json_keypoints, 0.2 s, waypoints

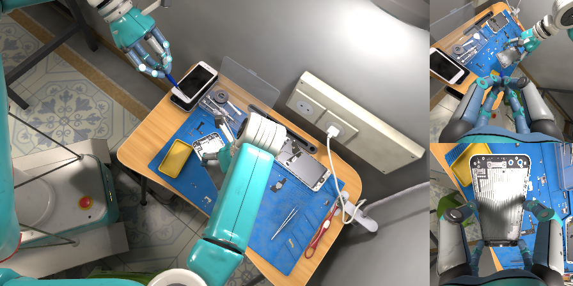R 591 -155 89, -19 6 -98, 83 -52 -19, 96, tips 0 -55 124, 53 0 124, 0 54 123, -56 0 124. L 507 48 249, 40 -57 -72, 43 -58 69, 4, tips 0 9 123, 8 0 123, 0 -9 123, -10 0 124. Base. Camera 474 -329 785, 15 33 -93, 95 -30 5
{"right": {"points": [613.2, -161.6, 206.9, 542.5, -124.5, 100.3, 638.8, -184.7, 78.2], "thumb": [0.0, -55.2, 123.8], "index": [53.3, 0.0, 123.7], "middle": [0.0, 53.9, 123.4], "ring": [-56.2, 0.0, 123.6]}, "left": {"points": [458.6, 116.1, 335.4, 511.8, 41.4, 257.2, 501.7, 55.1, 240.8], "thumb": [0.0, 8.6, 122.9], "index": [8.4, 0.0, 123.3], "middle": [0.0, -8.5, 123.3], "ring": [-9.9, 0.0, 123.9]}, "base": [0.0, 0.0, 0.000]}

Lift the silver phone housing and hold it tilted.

{"right": {"points": [617.3, -163.8, 211.8, 551.1, -120.5, 108.3, 625.1, -185.0, 83.5], "thumb": [0.0, -39.3, 123.6], "index": [26.4, 0.0, 120.6], "middle": [0.0, 24.9, 120.4], "ring": [-27.2, 0.0, 121.6]}, "left": {"points": [458.6, 116.2, 335.4, 511.1, 42.5, 255.9, 502.5, 54.1, 242.0], "thumb": [0.0, -0.3, 117.9], "index": [-2.6, 2.0, 117.3], "middle": [-2.0, 2.6, 117.2], "ring": [4.1, 2.0, 116.9]}}
